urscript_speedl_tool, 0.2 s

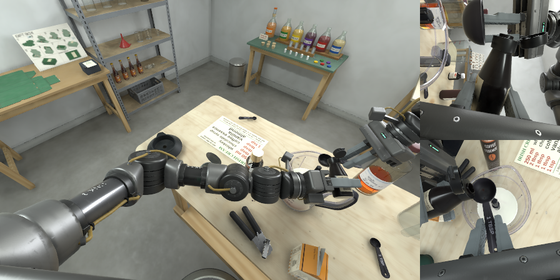R 389 427 297, -47 88 1, 7 2 100, 17. L 349 423 218, 100 0 -1, 0 -97 -26, 40. Base. Head 5 49. Camera 692, 0 75 66, 100 0 0

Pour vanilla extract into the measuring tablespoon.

speedl(in_tool([0.000, 0.000, 0.000, 0.00, 0.00, 0.00]), a=5) # right
rq_move(225) # right
speedl(in_tool([0.000, 0.000, 0.000, 0.00, 0.00, 0.00]), a=5) # left
rq_move(179) # left
set_base([0.000, 0.000, 0.00])
set_head([0.00, 0.00])
